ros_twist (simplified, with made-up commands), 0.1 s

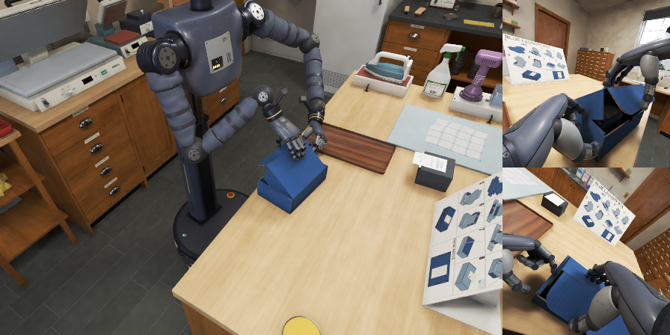R 435 6 1018, 3 3 -100, 100 1 4, 82, tips 15 -2 124, 21 95 126, 4 95 125, -12 96 122, -27 95 107. L 444 101 953, -8 -81 -59, -91 30 -30, 34, tips 15 -13 124, 15 -80 125, 6 -44 74, -10 -40 66, -21 -39 60. Base. Camera 931 -814 1799, -47 57 -68, 78 63 -1

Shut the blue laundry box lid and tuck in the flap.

right_twist: {linear: {x: 0.081, y: -0.008, z: -0.080}, angular: {x: -0.01, y: -0.24, z: -0.03}}
right_gripper: {position: 0.081}
right_thumb: {thumb_x: 0.000, thumb_y: 0.000, thumb_z: 0.000}
right_index: {index_x: 0.000, index_y: 0.000, index_z: 0.000}
right_middle: {middle_x: 0.000, middle_y: 0.000, middle_z: 0.000}
right_ring: {ring_x: 0.000, ring_y: 0.000, ring_z: 0.000}
right_little: {little_x: 0.000, little_y: 0.000, little_z: 0.000}
left_twist: {linear: {x: 0.000, y: 0.000, z: 0.000}, angular: {x: 0.00, y: 0.00, z: 0.00}}
left_gripper: {position: 0.019}
left_thumb: {thumb_x: 0.000, thumb_y: 0.000, thumb_z: 0.000}
left_index: {index_x: 0.000, index_y: 0.000, index_z: 0.000}
left_middle: {middle_x: 0.000, middle_y: 0.000, middle_z: 0.000}
left_ring: {ring_x: 0.000, ring_y: 0.000, ring_z: 0.000}
left_little: {little_x: 0.000, little_y: 0.000, little_z: 0.000}
cmd_vel: {linear: {x: 0.000, y: 0.000}, angular: {z: 0.00}}
